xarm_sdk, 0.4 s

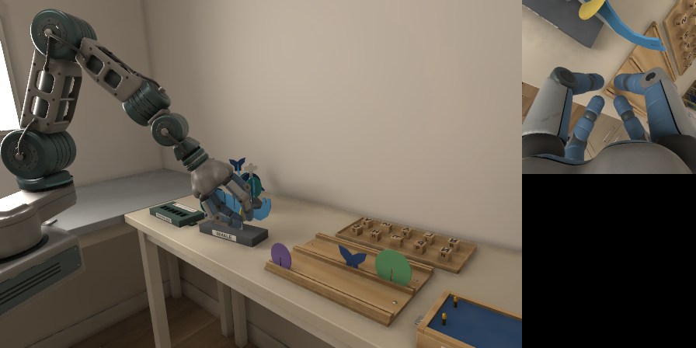R 366 -378 98, 20 -52 -83, -47 -79 39, 26, tips 0 -22 158, 22 0 158, 0 23 158, -23 0 157. Base. Camera -316 -695 383, 91 35 -24, 35 -94 -6
arm.set_servo_cartesian([365.9, -378.0, 98.4, 154.9, -23.5, -19.8])
arm.set_gripper_position(138)
arm.move_thumb(0.0, -22.4, 157.6)
arm.move_index(22.2, 0.0, 157.6)
arm.move_middle(0.0, 22.7, 157.8)
arm.move_ring(-22.5, 0.0, 157.4)
base.move(0.0, 0.0, 0.0)

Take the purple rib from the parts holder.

arm.set_servo_cartesian([356.5, -396.4, 92.9, 155.4, -22.9, -37.6])
arm.set_gripper_position(139)
arm.move_thumb(0.0, -21.9, 157.5)
arm.move_index(21.9, 0.0, 157.4)
arm.move_middle(0.0, 22.4, 157.9)
arm.move_ring(-22.6, 0.0, 157.4)
